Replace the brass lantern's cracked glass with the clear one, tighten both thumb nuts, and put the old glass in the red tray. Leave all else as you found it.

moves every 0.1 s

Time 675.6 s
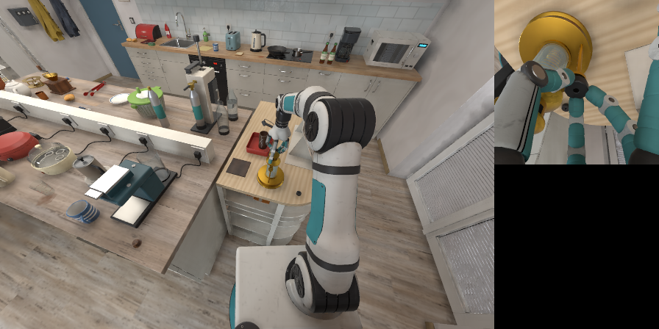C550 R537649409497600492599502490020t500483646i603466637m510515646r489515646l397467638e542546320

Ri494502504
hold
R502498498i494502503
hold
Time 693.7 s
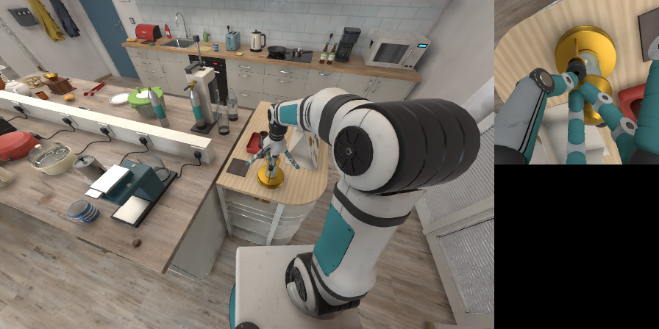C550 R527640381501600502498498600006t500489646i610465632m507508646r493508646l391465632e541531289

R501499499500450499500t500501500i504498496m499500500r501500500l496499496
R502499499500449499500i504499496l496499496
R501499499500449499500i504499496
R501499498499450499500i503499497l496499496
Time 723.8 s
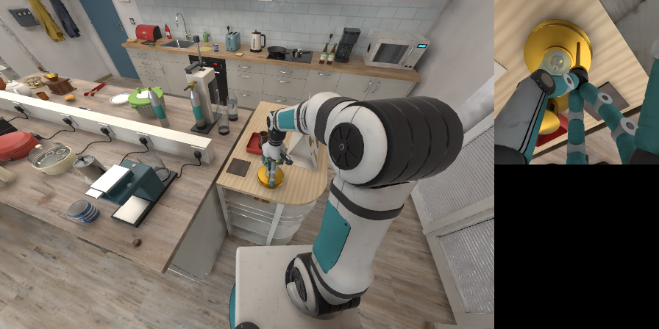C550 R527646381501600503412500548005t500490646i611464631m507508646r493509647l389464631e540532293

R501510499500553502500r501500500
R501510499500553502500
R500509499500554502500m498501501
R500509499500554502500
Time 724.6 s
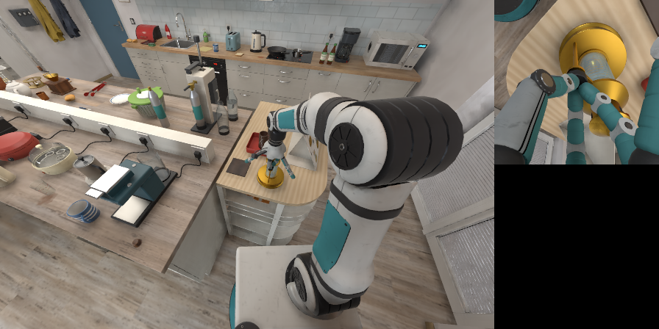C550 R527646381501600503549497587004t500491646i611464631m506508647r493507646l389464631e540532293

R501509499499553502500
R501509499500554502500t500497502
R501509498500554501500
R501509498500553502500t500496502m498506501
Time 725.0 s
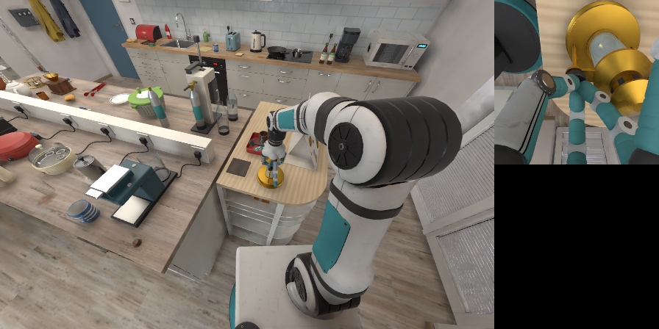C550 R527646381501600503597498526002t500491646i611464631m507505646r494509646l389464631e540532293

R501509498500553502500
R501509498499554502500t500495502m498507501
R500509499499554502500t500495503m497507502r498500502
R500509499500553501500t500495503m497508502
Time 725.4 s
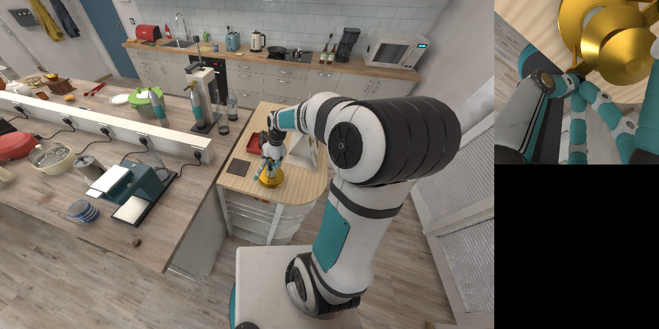C550 R527646381501600503586501449004t500491646i611464631m508506646r496509646l389464631e540532293

R500509498500553501500t500494503m498505501r496499502
R499509498500553502500m498504501r495499502
R499505499500540501500
R500498499500519501500t500494503r493499502
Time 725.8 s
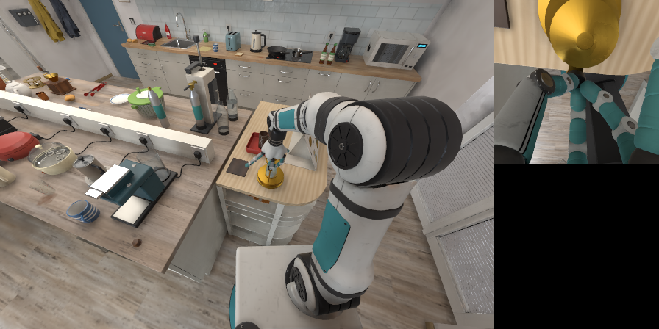C550 R527646381501600502539502408005t500489647i611464631m509507646r496508646l389464631e540532293

R500496499r493500502
R500497499500501500500t500499501m499501500r498500500
Rt500503499m500499500r502501500
Rt500504498r503501499
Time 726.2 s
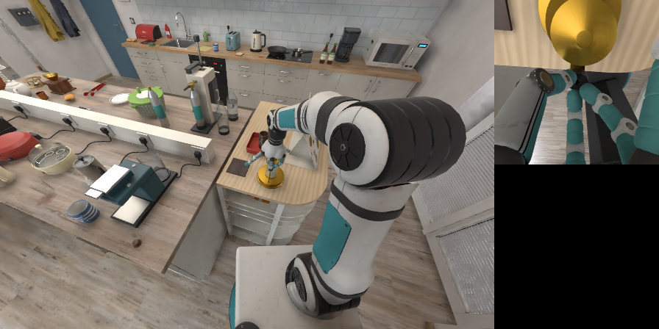C550 R527645381501600502538502407009t500486648i611464631m507509647r491508647l389464631e540531292

hold
R502492499t500502499
R502482499
R501482498500487500500t500497500m501503500r499503500
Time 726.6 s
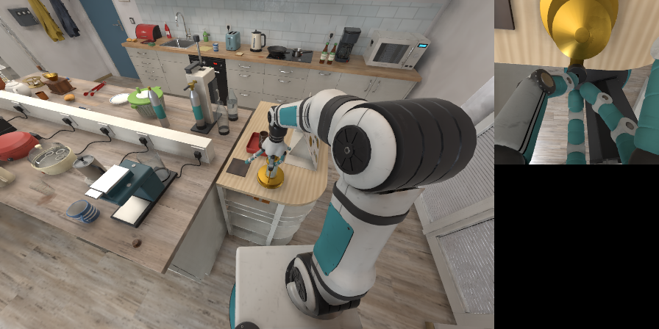C550 R527641381501600503540502408006t500489647i611464631m507509647r493509647l389464631e541531290

R501491498500466499500t500493500m503506500r497506500
R501498499500453499500t500490500m505508500r495508500
R501500500499450499500t500488500m507509500r493510500
R502500499499450499500t500490500m507509500r494509500
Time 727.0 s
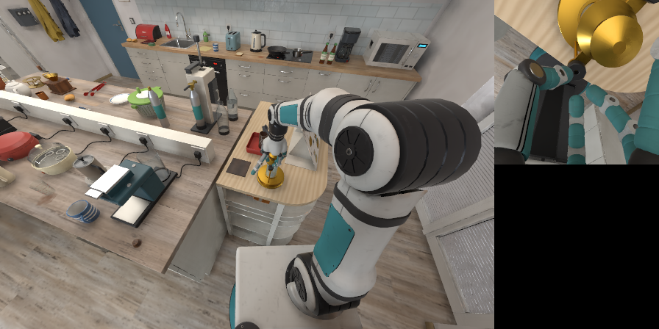C550 R527640381501600502589500455027t500478647i611464631m512517647r488517646l389464631e541531289

R501499499500450499500
R501499499500450499500
R501499499500450499500
R501500499500450499500
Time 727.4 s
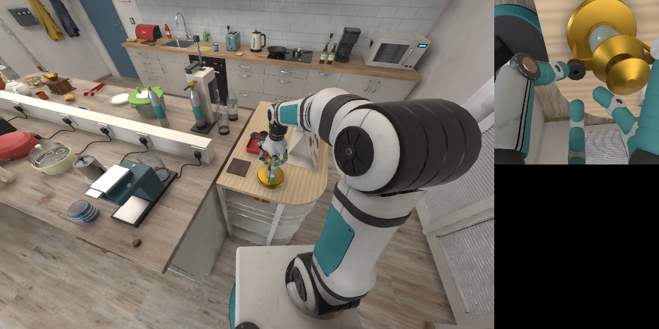C550 R527640381501600503596499530037t500473647i611464631m516522647r485522646l389464631e541531289

R502500499500449499500
R502499498499449499500
R501499498499450499500
R501499499500450499500
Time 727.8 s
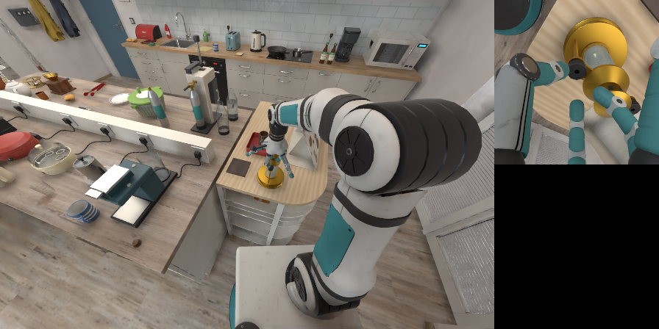C550 R527640380501600502556498583038t500473647i611464631m516522647r485522646l389464631e541531289

R501499499500450499500
R501499499500450498500
R501499499500450498500
R501499499499450499500
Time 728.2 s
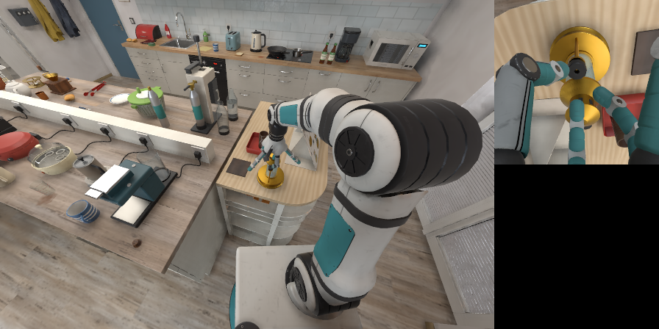C550 R527640381501600503474498596038t500473647i611464631m516522647r485522646l389464631e541531289

R501499499499450499500
R501500499500450499500
R501500499500450499500
R502499499500450499500
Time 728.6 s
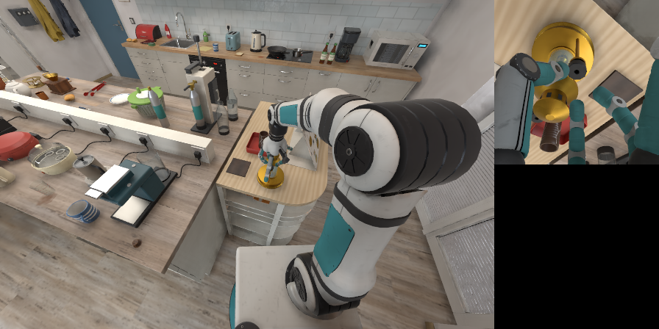C550 R527640381501600502414499551038t500473647i611464631m516522647r485522646l389464631e541531289

R502499499500450499500
R501503498500463499500
R501509498501483499500
R501512498502496499500
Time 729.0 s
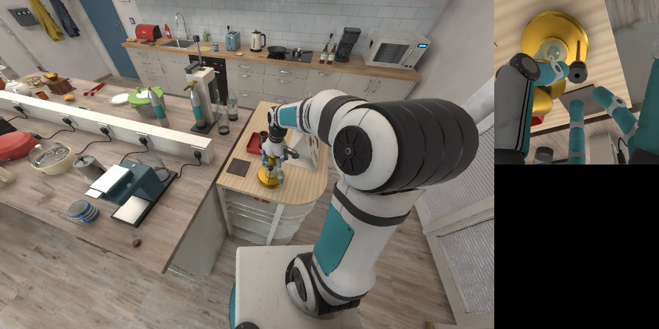C550 R527643380501600504400501510038t500473647i611464631m516522647r485522646l389464631e541531290

R501513499503500499500
R501513499503501499500
R501513498503501499500
R501509498
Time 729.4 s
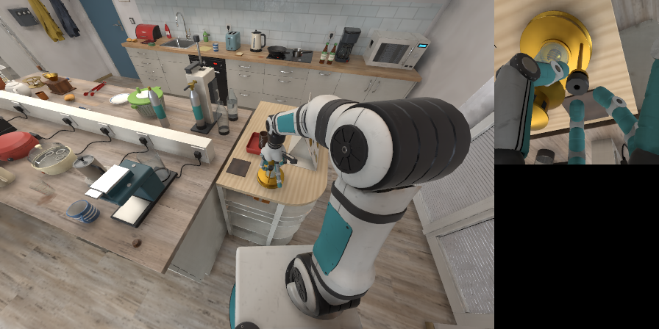C550 R527648381503600507401502510038t500473647i611464631m516522647r485522646l389464631e540531291

R501503498501500500500
hold
Rt500501500m499499500
Rt500504500m497497500r502497500
Rt500505500m497496500r502496500
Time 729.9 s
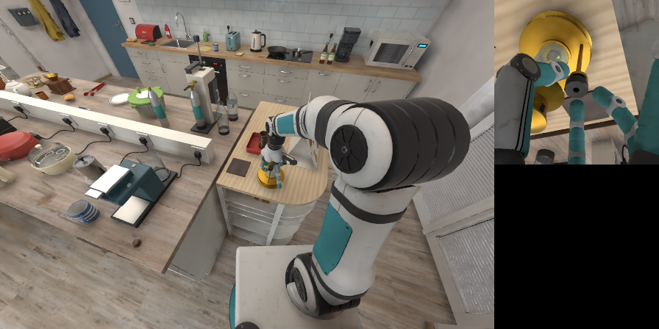C550 R527649380503600508401502510036t500475647i611464631m516521647r485522646l389464631e540531291

Rt500505500m497496500r502496500
Rt500505500m497495500r503496500
Rt500505500m497495500r503496500
Rt500505500m497495500r503496500
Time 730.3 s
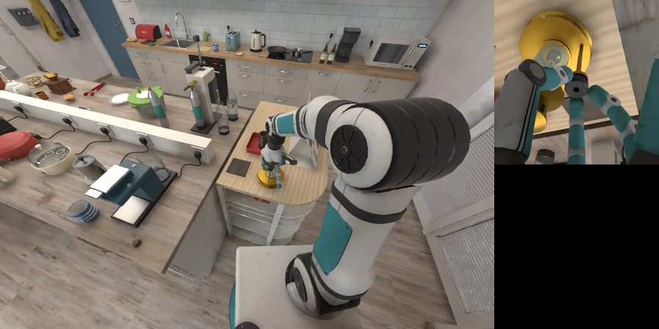C550 R527649380503600508401502510025t500480647i611464631m512516647r488517647l389464631e540531291

Rt500501499m499499499r500499499
Rt500514492i500501500m492490493r507490494l500500499
R501500499t500525483i497501503m486481485r514482486l503501502
Rt500532476i494502505m482476480r518476481l506502505
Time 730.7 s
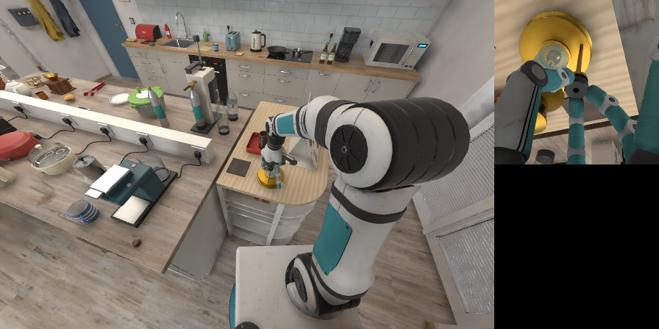C550 R527649380503600508401502511021t500483646i609465633m510515646r488515646l393465634e540531291

Ri493502505m484476481r517477481l506502505
Rt500530478i494502505l504501503
Ri494502505l502501502
Ri494502504
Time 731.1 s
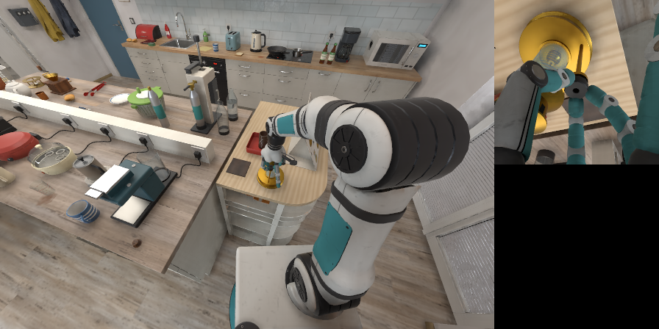C550 R527649380503600508401502511020t500483646i602467639m510515646r488515646l399467639e540531291

Ri496501503l501500501
R501498499500503500500
R501499500500508501500i497501501r518478481
R501499499501512501500i499500500
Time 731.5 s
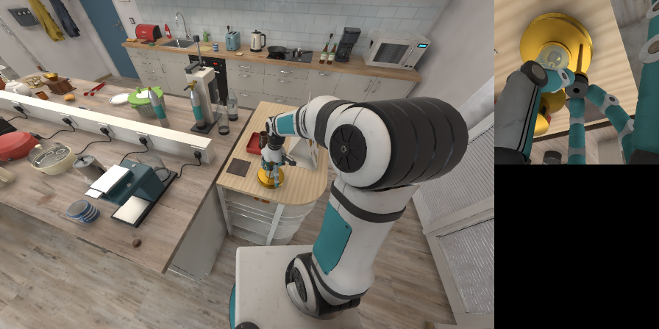C550 R527649380503600508401501516020t500483646i599468641m511514646r489515646l400467640e540531291

R501498499501513501500
R501498499500513501500i497501502m482478481r515477482
R501499499500513501500
R501499498501512501500i495502503m480479481r512476483
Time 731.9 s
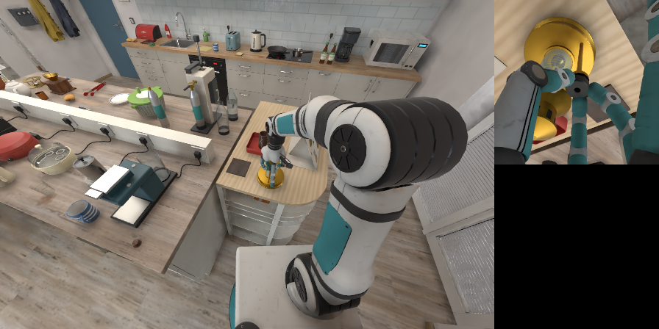C550 R527649381503600508407500538020t500483646i595469643m514513646r493516645l401468641e540531291

R501498498501513501500
R501498498500513501500
R501499498500513501500m478480481r510475483
R501499498501513501500
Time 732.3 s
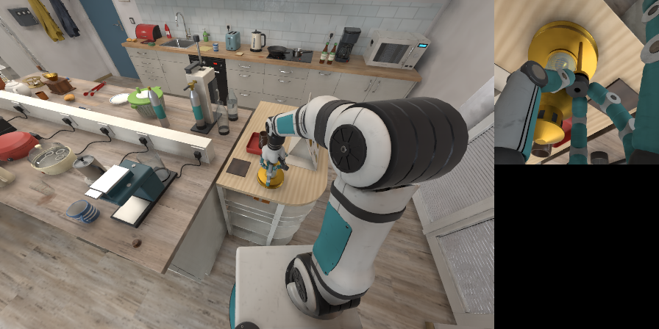C550 R527649380503600508416498555020t500483646i592470644m514513646r492516645l401468641e540531291

R501498498501513502500
R501498498500510501500
hold
Rt501529479i499500500m477480480r510474482
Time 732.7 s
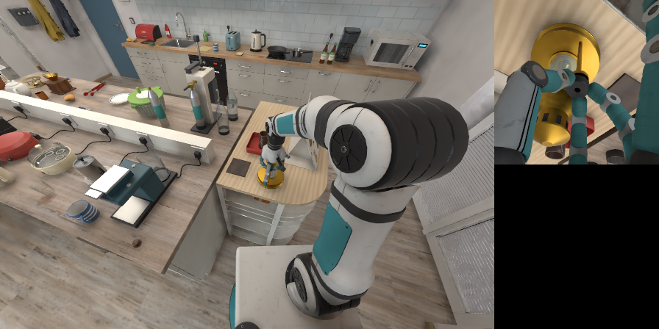C550 R527649380503600508423498564020t500483646i592470644m514513646r492516645l401468641e540531291

hold
Rt501528480m479480481r511476483
Rt500514491m489490492r505488493l499500500
Rt500499500i501500500m500499500r501500500
Rm501500500r500501500
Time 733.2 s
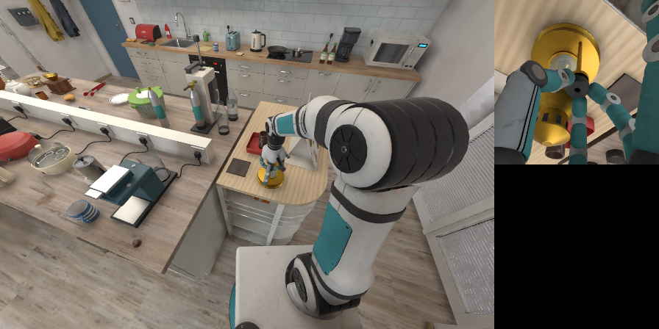C550 R527649380503600508423498564021t500483646i592470644m514513647r492517646l401468641e540531291

R501499499m500501500r499500500
Rt500500499m500501499r499500499l501500501
Rt500499499m500501499r499500499l500500501
Rt500495499i502499499m502505499r496503499l499499499
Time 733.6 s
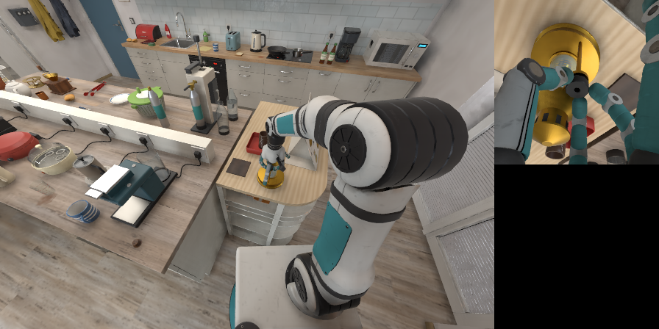C550 R527649381503600508423498564025t500480645i592470644m515515646r491519646l401468641e540531291

Rt500492500i511496493m502507500r494504500l493498494
Rt500493501i512496492l494498496
Rt500496501i511496492m500504501r496501501l488496490
Rt500499501i510497492r498500501l490497492
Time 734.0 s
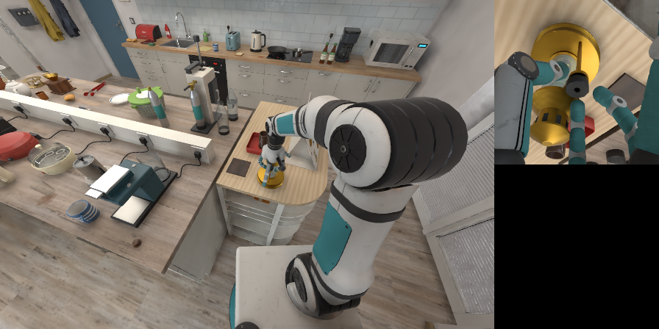C550 R527649381503600508423498564038t500473646i604466637m517521646r485522646l395466636e540531291

Ri509497492l494498495
Ri507498494l495498495
Rl497499497
hold
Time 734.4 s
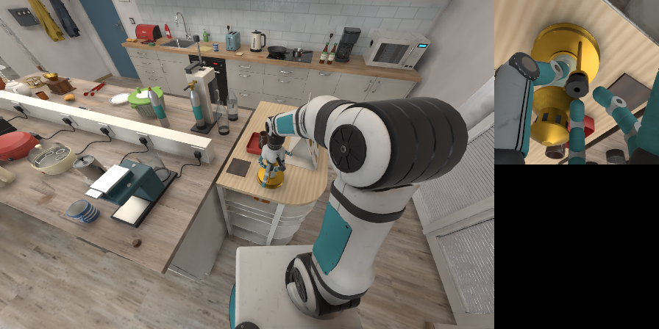C550 R527649381503600508423498564038t500473647i612464630m516522647r485522647l389463630e540531291

R501493499i501500499r499499500
R501482498l499500499
R501474498501501501500
R501471498502501501500r499500500
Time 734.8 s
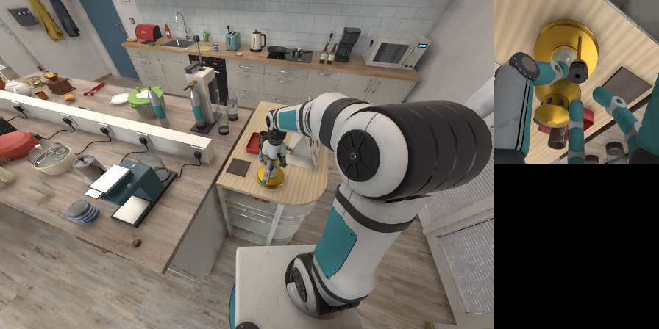C550 R527641380503600509424496564038t500473647i612464629m516522647r484521647l388463629e541530287

R502468498504502502500t500496500m502503500r498503500
R502463496508504503500t500493500m504506500r496506500
R502461493511505504500t500490500m506508500r494509500
R503464490512505505500t500489500m507510500r493510500
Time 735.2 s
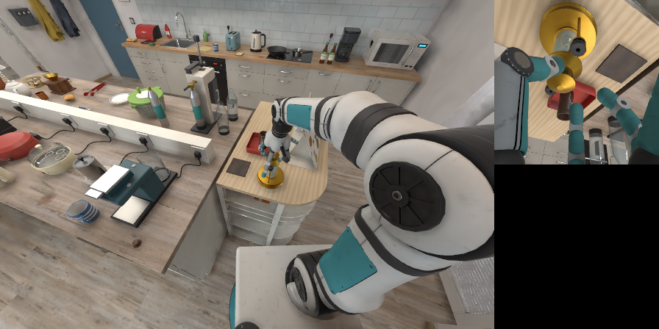C550 R527625379499598522428484567053t500465647i612464629m520528647r479528647l387463629e543528274

R503470491511505505500t500488500m507510500r493510500
R502476493510505504500t500488500m507510500r493510500
R501484496506503503500t500492500
R501493498
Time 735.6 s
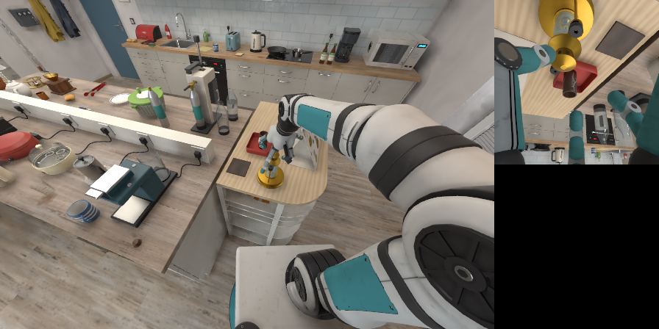C550 R528616377495594534433472569078t500452647i612464629m527538647r472538647l387463629e545528260

hold
R501500500500500500500
hold
hold
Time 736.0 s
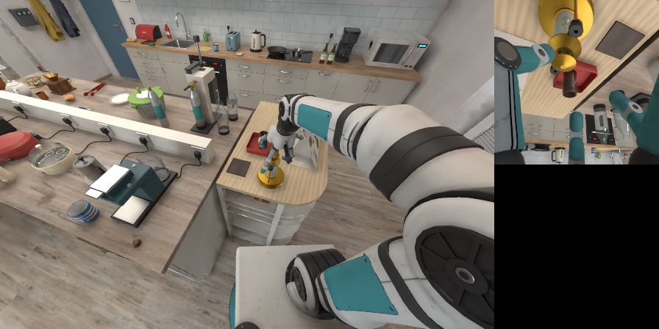C550 R528616377495594533433472569080t500452647i612464629m528539647r471539647l387463629e545528260

hold
hold
hold
hold
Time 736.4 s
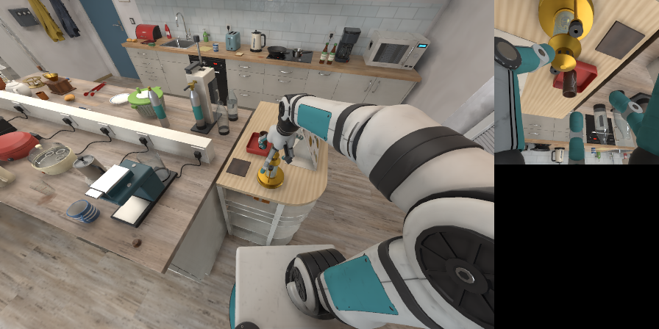C550 R528616377495594533433472569080t500452647i612464629m528539647r471539647l387463629e545528260

hold
hold
hold
hold
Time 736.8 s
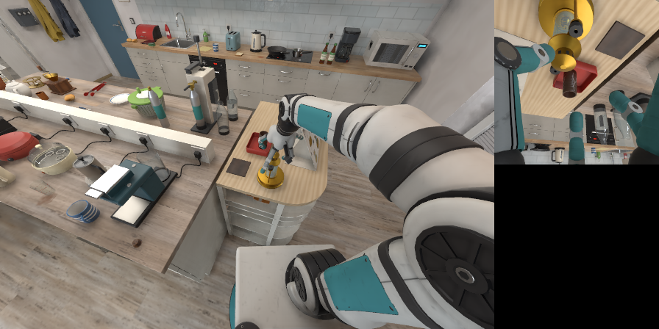C550 R528616377495594533433472569080t500452647i612464629m528539647r471539647l387463629e545528260

done
